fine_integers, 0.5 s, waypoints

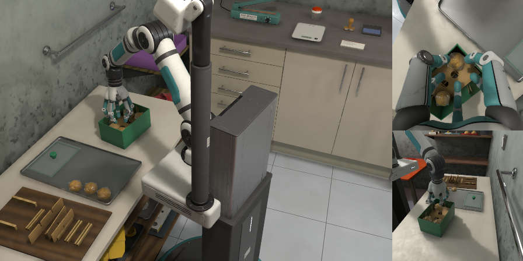R 566 -101 140, -18 19 -96, 98 -5 -20, 58, tips 0 -37 147, 35 -12 147, 21 30 147, -21 30 147, -35 -11 147. Base. Camera -548 920 1223, 45 -65 -62, -82 -57 0
56628,-10126,13968,-20953,-19614,17,5758,0,-3705,14651,3463,-1171,14650,2128,2989,14656,-2145,2970,14683,-3510,-1127,14676,0,0,0

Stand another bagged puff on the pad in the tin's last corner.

53847,8537,14062,-22793,-20521,-19,5814,0,-3747,14645,3492,-1193,14646,2138,3022,14652,-2174,2955,14678,-3544,-1126,14671,-5,-14,1
